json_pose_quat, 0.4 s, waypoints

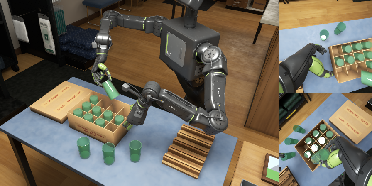R 487 -98 239, -20 72 -67, 71 -36 -60, 28, tips 15 17 125, 16 75 125, 7 45 63, -10 42 56, -22 41 51. L 484 161 199, -15 -72 -68, -62 -47 63, 77, tips 15 -1 124, 24 -92 126, 6 -92 125, -10 -40 66, -21 -39 59. Base. Camera 906 922 981, -43 -68 -60, -86 51 3
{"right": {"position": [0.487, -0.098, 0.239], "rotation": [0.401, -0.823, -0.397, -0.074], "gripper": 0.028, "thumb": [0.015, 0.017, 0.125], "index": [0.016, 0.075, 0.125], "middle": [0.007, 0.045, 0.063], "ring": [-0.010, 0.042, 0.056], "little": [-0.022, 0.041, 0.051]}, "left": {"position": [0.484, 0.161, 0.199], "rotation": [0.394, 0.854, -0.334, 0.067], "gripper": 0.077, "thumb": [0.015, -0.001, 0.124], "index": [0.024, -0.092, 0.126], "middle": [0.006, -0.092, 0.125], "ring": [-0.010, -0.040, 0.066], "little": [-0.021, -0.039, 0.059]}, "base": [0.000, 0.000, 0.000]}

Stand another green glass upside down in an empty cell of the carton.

{"right": {"position": [0.494, -0.108, 0.227], "rotation": [0.171, -0.825, -0.538, -0.034], "gripper": 0.013, "thumb": [0.017, 0.043, 0.119], "index": [0.019, 0.048, 0.118], "ring": [-0.010, 0.043, 0.056]}, "left": {"position": [0.493, 0.227, 0.164], "rotation": [0.165, 0.882, -0.441, 0.026], "gripper": 0.076, "index": [0.023, -0.093, 0.126], "middle": [0.006, -0.093, 0.125], "little": [-0.021, -0.039, 0.060]}}
